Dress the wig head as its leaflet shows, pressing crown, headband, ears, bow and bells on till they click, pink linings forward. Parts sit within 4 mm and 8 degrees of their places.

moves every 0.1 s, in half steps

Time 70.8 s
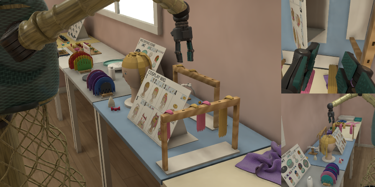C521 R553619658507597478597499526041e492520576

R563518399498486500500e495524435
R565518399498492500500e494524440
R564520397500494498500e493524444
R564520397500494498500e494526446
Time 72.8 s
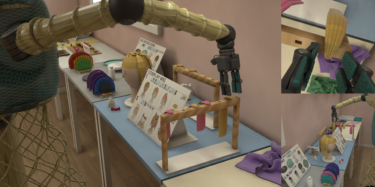C521 R592638595510597478591500541041e490540547

R499530502
R499520502
R498508500
hold
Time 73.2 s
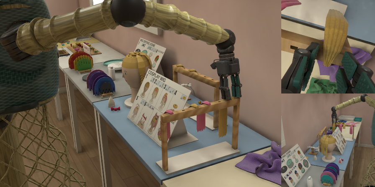C521 R592642595510597478591499541041e491542547

R498498500500500500460
hold
hold
hold
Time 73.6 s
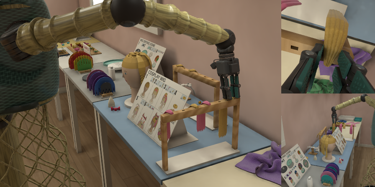C521 R592642595510597478591500541027e491542547

hold
hold
R500478502e497496497
R500458502e492488494
R496454507500502500500
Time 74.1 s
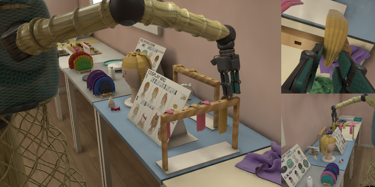C521 R592638595510597478591500541027e490541547

R488464517500508500500
R473474543500520500500
R460476569500530500500e504476528
R446478586500538502500e509476537
